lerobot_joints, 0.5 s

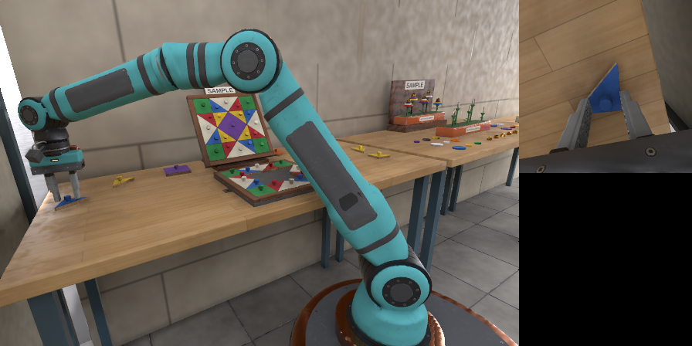R joints -42 28 76 0 76 59, 709 579 26, 0 0 -100, 30 95 0, 36. Camera -183 603 286, 75 -60 -29, -63 -77 -4
{"j1.pos": -41.8, "j2.pos": 28.3, "j3.pos": 75.5, "j4.pos": 0.0, "j5.pos": 75.8, "j6.pos": 59.5, "grip.pos": 33}

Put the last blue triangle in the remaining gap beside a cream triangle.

{"j1.pos": -41.8, "j2.pos": 28.3, "j3.pos": 75.7, "j4.pos": 0.0, "j5.pos": 75.6, "j6.pos": 60.0, "grip.pos": 11}
